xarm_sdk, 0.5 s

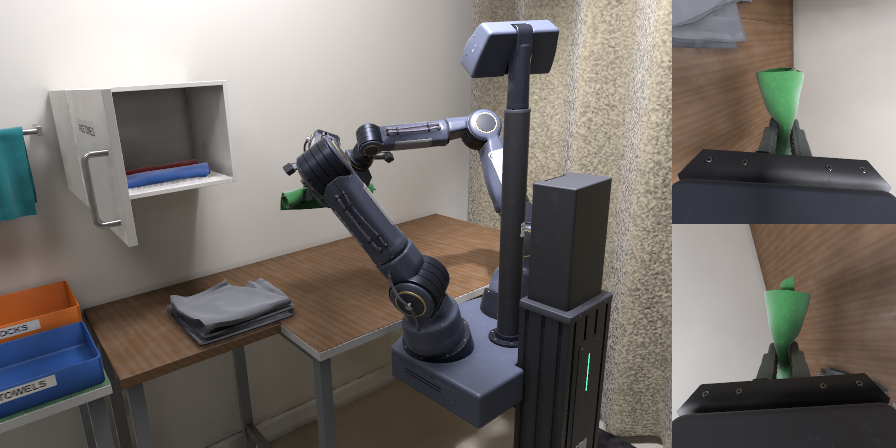R 553 10 321, 68 -16 -72, -70 17 -69, 17. L 583 142 323, 68 -15 -72, 70 -16 70, 17. Base. Camera -684 951 665, 78 -56 -28, -59 -80 -6
right.set_servo_cartesian([553.0, 10.3, 321.3, -136.0, 0.4, -103.3])
right.set_gripper_position(130)
left.set_servo_cartesian([582.8, 142.1, 322.9, 135.8, -0.5, 77.3])
left.set_gripper_position(128)
base.move(0.0, 0.0, 0.0)

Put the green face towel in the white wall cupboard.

right.set_servo_cartesian([552.9, 9.8, 369.4, -135.9, 0.3, -103.3])
right.set_gripper_position(114)
left.set_servo_cartesian([582.1, 142.3, 370.7, 135.8, -0.4, 77.3])
left.set_gripper_position(114)
base.move(0.0, -0.1, 0.0)
